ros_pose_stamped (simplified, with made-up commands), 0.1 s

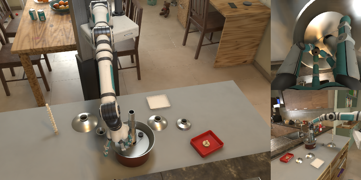R 754 -241 123, 2 18 -98, 94 33 8, 22, tips 0 -19 146, 97 -32 142, 11 15 147, -12 16 146, -89 -29 145. Base. Camera 1384 -542 1096, -64 38 -67, 51 86 0
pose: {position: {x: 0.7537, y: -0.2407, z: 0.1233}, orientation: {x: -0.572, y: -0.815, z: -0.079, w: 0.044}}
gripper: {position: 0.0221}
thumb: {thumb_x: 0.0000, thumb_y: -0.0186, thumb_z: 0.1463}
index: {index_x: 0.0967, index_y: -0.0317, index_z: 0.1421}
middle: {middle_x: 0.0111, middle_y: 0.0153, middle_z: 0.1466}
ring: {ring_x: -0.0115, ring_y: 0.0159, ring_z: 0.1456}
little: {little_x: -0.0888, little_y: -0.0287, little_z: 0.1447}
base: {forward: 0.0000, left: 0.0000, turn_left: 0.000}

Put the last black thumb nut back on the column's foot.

pose: {position: {x: 0.7537, y: -0.2405, z: 0.1169}, orientation: {x: -0.576, y: -0.813, z: -0.074, w: 0.044}}
gripper: {position: 0.0076}
thumb: {thumb_x: 0.0000, thumb_y: -0.0106, thumb_z: 0.1425}
index: {index_x: 0.0996, index_y: -0.0326, index_z: 0.1400}
middle: {middle_x: 0.0069, middle_y: 0.0089, middle_z: 0.1432}
ring: {ring_x: -0.0088, ring_y: 0.0114, ring_z: 0.1430}
little: {little_x: -0.0888, little_y: -0.0288, little_z: 0.1446}
base: {forward: 0.0002, left: 0.0001, turn_left: 0.000}
